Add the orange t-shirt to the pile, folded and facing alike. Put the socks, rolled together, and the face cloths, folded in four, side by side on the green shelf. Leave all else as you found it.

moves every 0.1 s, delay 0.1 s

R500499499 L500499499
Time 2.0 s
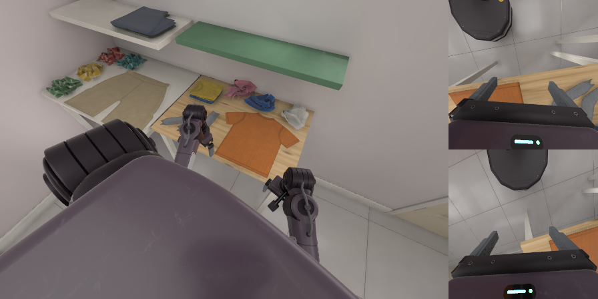C558 R554669296500600500427500568110e547627206 L476666357500600500427500568110e461627269 E543558

B502503503
B509511510
B517523519
R499501503 B524533528
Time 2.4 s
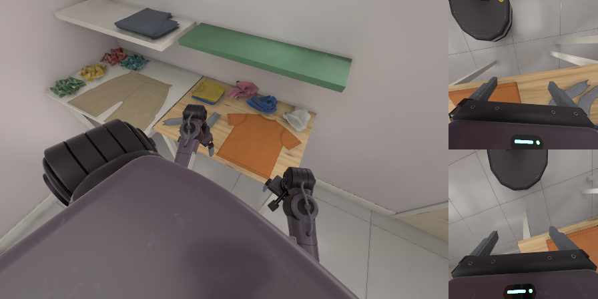C557 R554668297500600500427500568110e547627207 L476665358500600501427499568110e461627270 E543558

B530541535
B534546539
B535549540
B534548540
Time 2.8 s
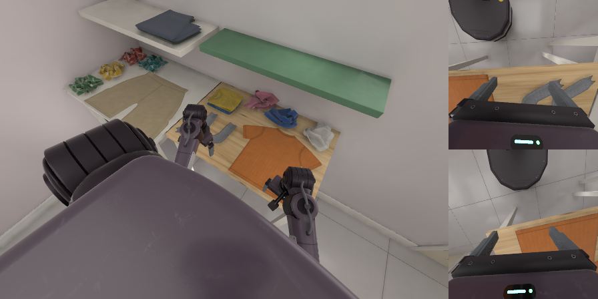C558 R554669296500600500427500568110e547627203 L476666357500600500427500568110e462627266 E543558

B531544538
B527538533
B521529525
B514518516
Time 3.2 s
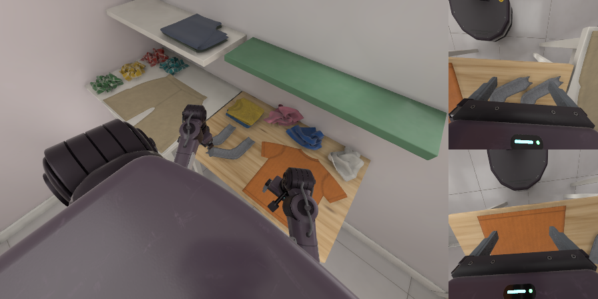C558 R554669295500600499427501568110e548627202 L476666356500600500427500568110e462627265 E543558

B506507507
hold
hold
hold
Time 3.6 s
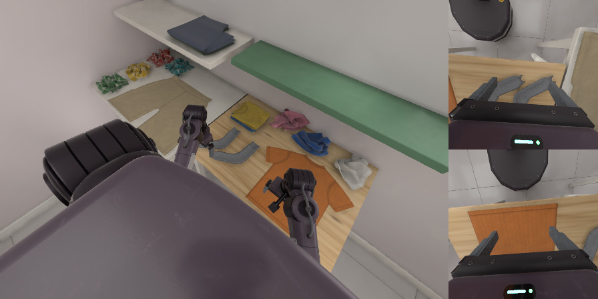C558 R554669295500600500427500568110e547627205 L476665356500600500427500568110e461627268 E543558

hold
hold
hold
hold
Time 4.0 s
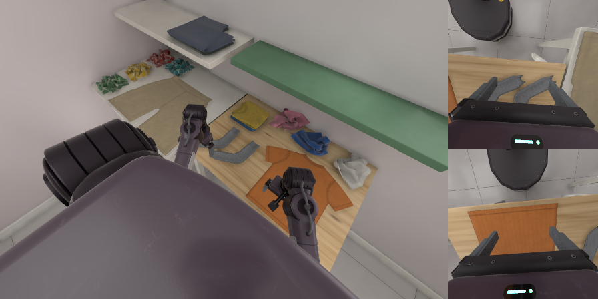C558 R554669296500600500427500568110e547627206 L476666357500600500427500568110e461627269 E543558

hold
hold
E499500
E483499
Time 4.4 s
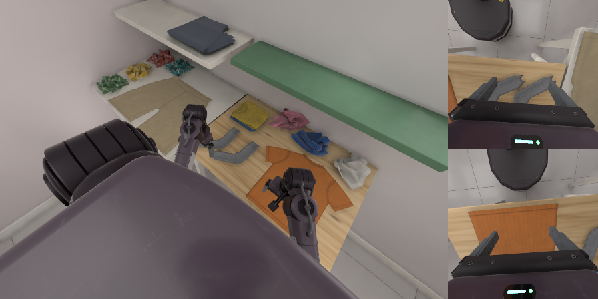C558 R554669296500600500427500568110e547627207 L476666357500600500427500568110e461627269 E543558

E455497
E423496
E401495
E397494
